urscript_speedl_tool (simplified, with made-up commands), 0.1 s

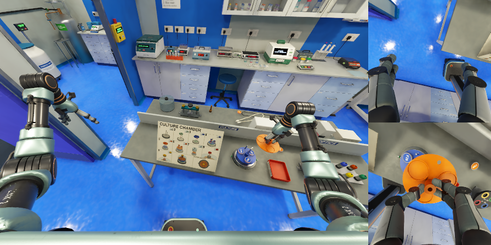R 484 584 385, 0 100 1, 95 0 31, 12, tips 0 -16 145, 12 12 146, -12 13 146. L -534 471 429, -3 100 9, 100 3 0, 126, tips 0 75 145, 12 -74 147, -12 -74 147. Base. Head 0 48. Camera 808, 0 75 67, 100 0 0

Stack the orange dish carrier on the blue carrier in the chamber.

right: speedl(in_tool([0.000, 0.000, 0.000, 0.00, 0.00, 0.00]), a=5)
right: rq_move(255)
right: set_thumb([0.000, 0.000, 0.000])
right: set_index([0.000, 0.000, 0.000])
right: set_middle([0.000, 0.000, 0.000])
left: speedl(in_tool([0.000, 0.000, 0.000, 0.00, 0.00, 0.00]), a=5)
left: rq_move(0)
left: set_thumb([0.000, 0.000, 0.000])
left: set_index([0.000, 0.000, 0.000])
left: set_middle([0.000, 0.000, 0.000])
set_base([0.000, 0.000, 0.00])
set_head([0.00, 0.00])
